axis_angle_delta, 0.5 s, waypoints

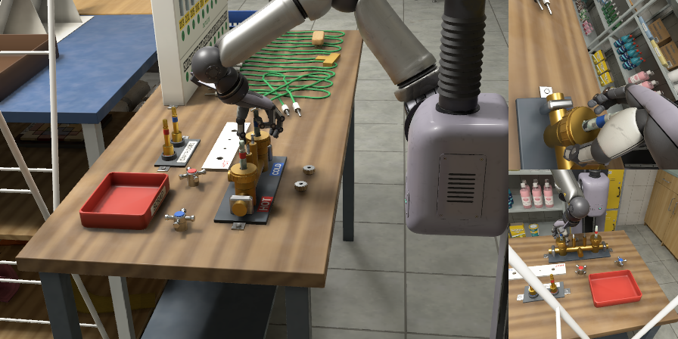R 421 -223 884, -1 0 -100, -81 -59 1, 58, tips 13 4 105, 20 75 106, 5 75 105, -8 34 55. Base. Camera 168 1147 1495, 17 -88 -44, -99 -16 -6

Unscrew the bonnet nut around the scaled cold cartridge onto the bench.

position: 0.2 0.2 -0.4; rotation: -0.01 -0.03 -1.00 23.9; gripper: 3.2; thumb: 0.1 2.6 -0.4; index: -0.1 -1.3 -0.1; middle: 0.0 -1.5 -0.2; ring: 0.0 0.0 -0.2
base: 0.0 0.0 0.0
